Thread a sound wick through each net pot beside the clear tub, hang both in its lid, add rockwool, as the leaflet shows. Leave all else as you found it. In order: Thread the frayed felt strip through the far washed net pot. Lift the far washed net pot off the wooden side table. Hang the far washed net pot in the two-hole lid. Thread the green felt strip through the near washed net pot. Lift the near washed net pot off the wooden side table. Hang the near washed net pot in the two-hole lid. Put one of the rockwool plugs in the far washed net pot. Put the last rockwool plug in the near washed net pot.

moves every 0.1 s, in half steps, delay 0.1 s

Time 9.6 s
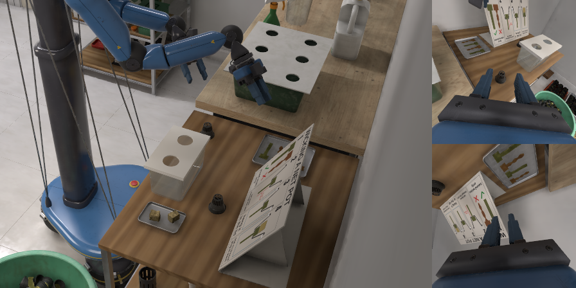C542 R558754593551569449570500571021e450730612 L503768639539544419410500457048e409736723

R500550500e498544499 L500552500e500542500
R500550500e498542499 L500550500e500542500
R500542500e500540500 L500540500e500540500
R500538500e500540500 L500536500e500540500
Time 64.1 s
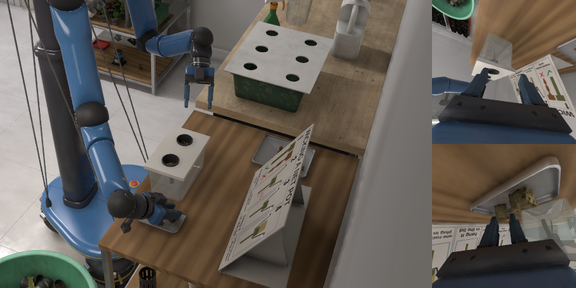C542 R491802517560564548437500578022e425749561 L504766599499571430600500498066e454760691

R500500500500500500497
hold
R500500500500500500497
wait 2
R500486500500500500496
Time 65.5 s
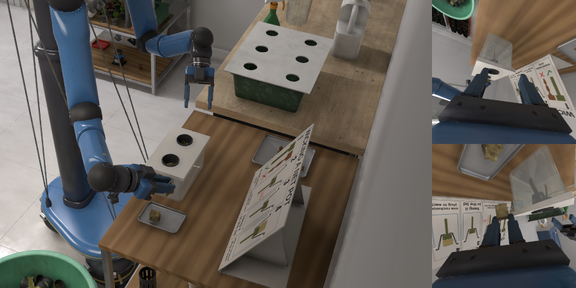C542 R487773519574553541454495589020e419754568 L504766599499571430600500498066e454760691

R497442549477526502500
R502456565476524509500
R505472578483522512500
R506494580497514512500
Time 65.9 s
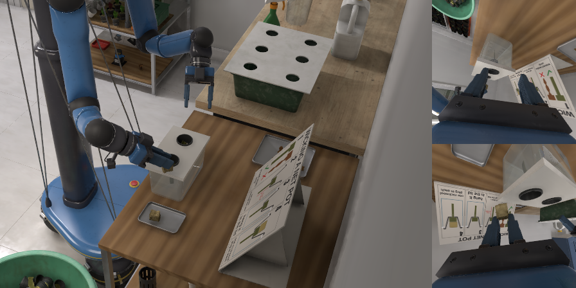C542 R486762531578560517472509596020e414761585 L504766599499571430600500498066e454760691

R506514576511504510500
R506520554515500505500 L500500500
R503514530510500502500
R502508514505500503500
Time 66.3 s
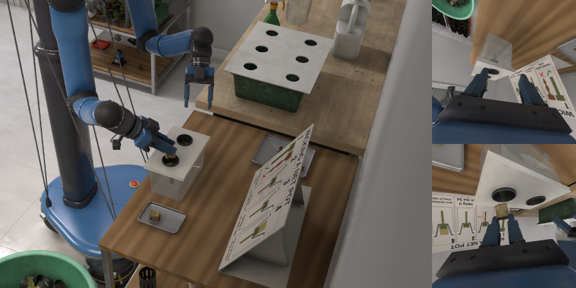C542 R487764545575564517476502597020e410763597 L504766599499571430600500498066e454760691

hold
hold
hold
hold
R499508502
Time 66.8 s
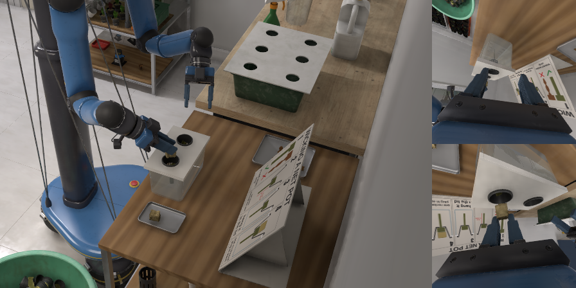C542 R487765547574565518476500597020e410763598 L504766599499571430600500498066e454760691

R499518502
R499524502
R499526502
R499526502
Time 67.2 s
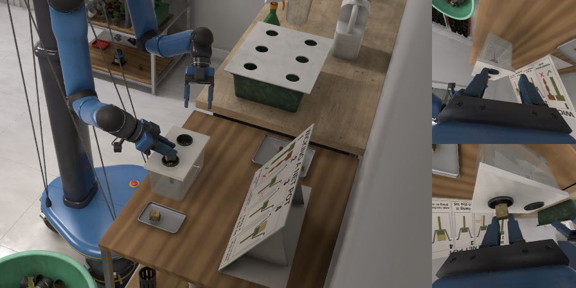C542 R487769547574564518476500597020e409763600 L504766599499571430600500498066e454760691

R499522502
R500514500
R500508500500500500510
R500504500500500500509
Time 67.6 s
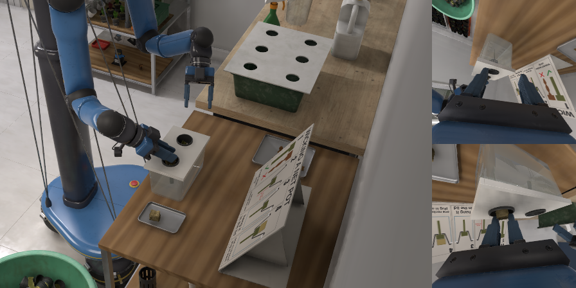C542 R487773547574564518476500597020e408764602 L504766599499571430600500498066e454760691

R500502500
hold
hold
hold
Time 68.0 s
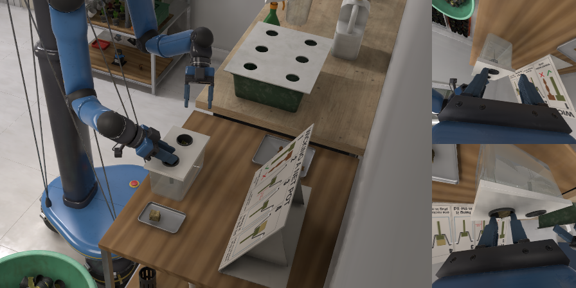C542 R487773547574564518476500597029e408764602 L504766599499571430600500498066e454760691

hold
hold
R500482500
R498466495497502501503
R489466468493510506500
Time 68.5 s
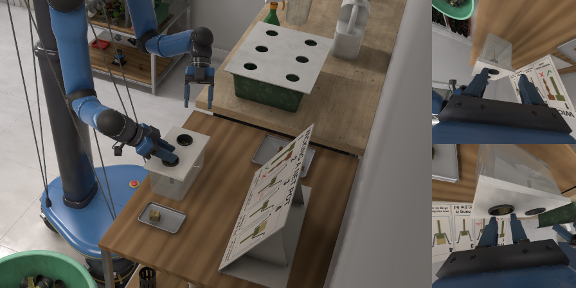C542 R487771547574565518476500597029e408764601 L504766599499571430600500498066e454760691

R475476440487518514500
R466492413484526519500
R460514397484532519500
R464548408493530510500
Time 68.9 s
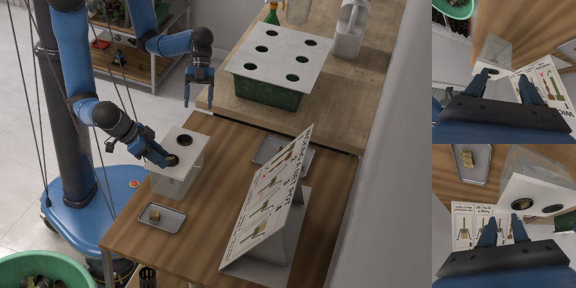C542 R481767532568573500492508599032e411763596 L504766599499571430600500498066e454760691

R472578429502526496500
R480582453509522486500
R487574472511516481500
R491552482509510482500
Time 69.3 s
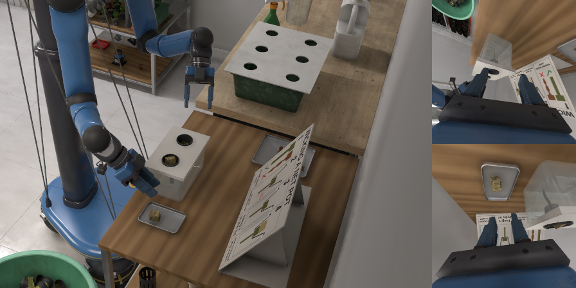C542 R476785517571569490511503599032e409763596 L504766599499571430600500498066e454760691

R494532488505506489500
R498514495503504495500
hold
hold
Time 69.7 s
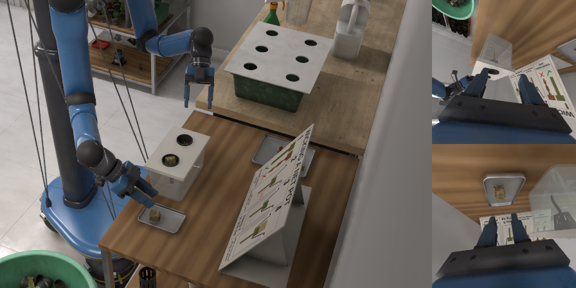C542 R475789515575565489514500599032e408763597 L504766599499571430600500498066e454760691

hold
hold
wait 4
R502512501
R504524500
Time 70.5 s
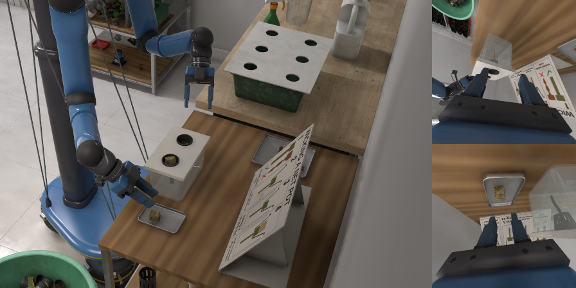C542 R475789515575565489514500599032e408763597 L504766599499571430600500498066e454760691

R506538501
R507546499
R507540499
R507528499
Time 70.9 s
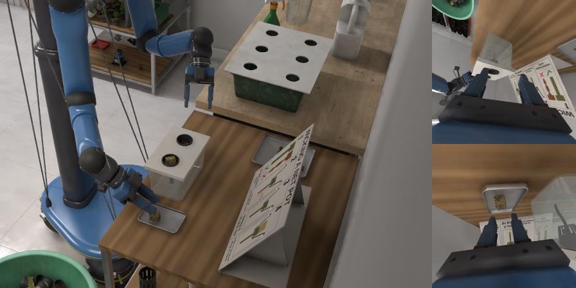C542 R476798515575565489514500599032e408763597 L504766599499571430600500498066e454760691

R507518499
R504512500
hold
hold
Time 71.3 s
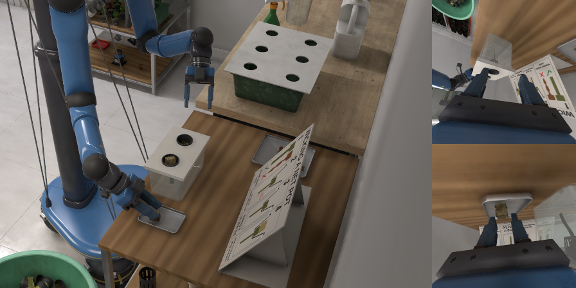C542 R478802515575565489514500599032e409763597 L504766599499571430600500498066e454760691

R500500500500500500497
hold
hold
R500498500500500500496
R500498500500500500497
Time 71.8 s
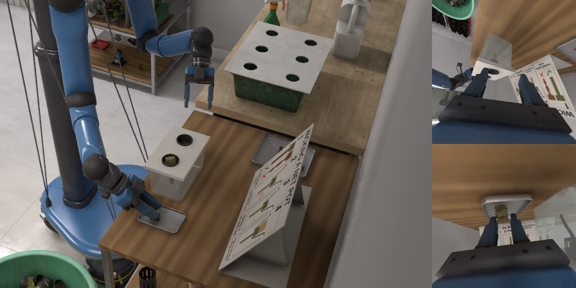C542 R478802515575565489514500599029e409763597 L504766599499571430600500498066e454760691

hold
R500500500500500500497
hold
R500500500500500500497
